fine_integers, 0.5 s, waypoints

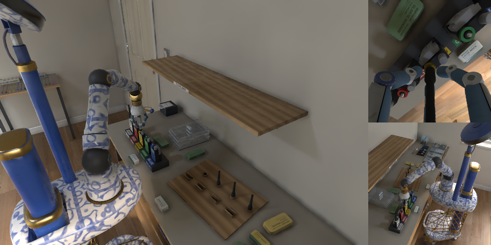R 389 394 172, 0 0 -100, -97 -23 0, 28, tips 0 -22 146, 19 11 146, -19 11 146. Base. Camera -4 -787 915, 44 73 -51, 85 -53 -2
38875,39375,17185,-24597,19527,-58,2750,0,-2177,14649,1852,1087,14619,-1896,1118,14629,0,0,0

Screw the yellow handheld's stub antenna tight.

38884,39300,17152,-28253,13716,-62,2745,0,-2195,14631,1892,1089,14616,-1925,1099,14636,-8,-10,0
